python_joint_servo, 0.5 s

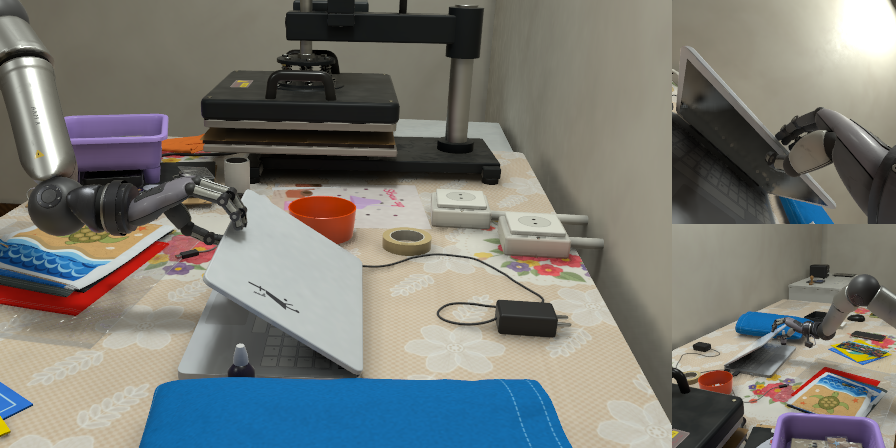R joints 132 25 -62 101 -18 67 40, 408 -644 121, 61 -52 -60, 46 -39 80, 21, tips 13 24 104, 17 56 105, 4 59 105, -10 59 102. Torso joints 577. Camera 5 -1340 430, 59 72 -35, 78 -63 2
arm.servo_j([2.307, 0.438, -1.086, 1.767, -0.313, 1.177, 0.700])
arm.gripper.move(0.021)
arm.move_thumb(0.013, 0.024, 0.104)
arm.move_index(0.017, 0.056, 0.105)
arm.move_middle(0.004, 0.059, 0.105)
arm.move_ring(-0.010, 0.059, 0.102)
torso.move(0.577)

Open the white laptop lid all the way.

arm.servo_j([2.275, 0.468, -1.055, 1.707, -0.293, 1.154, 0.689])
arm.gripper.move(0.025)
arm.move_thumb(0.012, 0.020, 0.104)
arm.move_index(0.017, 0.058, 0.106)
arm.move_middle(0.004, 0.058, 0.105)
